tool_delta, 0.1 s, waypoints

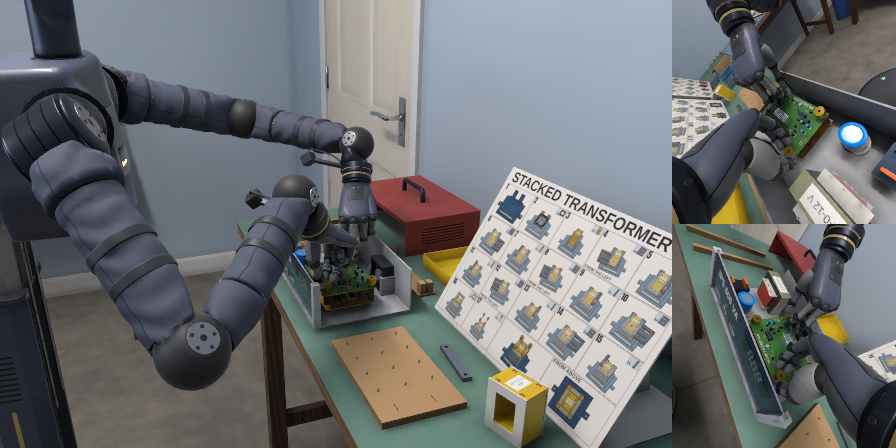R -27 504 998, 0 100 -1, 53 1 85, 14, tips 13 31 124, 24 61 125, 6 61 124, -10 41 56, -22 41 51. L 19 502 1128, 0 100 1, 4 -1 100, 14, tips 17 -31 124, 23 -60 125, 6 -61 124, -10 -42 56, -22 -42 51. Base. Camera 1397, -1 37 93, 100 2 0

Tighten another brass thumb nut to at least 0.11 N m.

R500500497499500456501t501499500i500499500m500501500r500500500l500499500 L501500500500500456500t500499500i500500500m500500500r500500500l501501500 B500500500
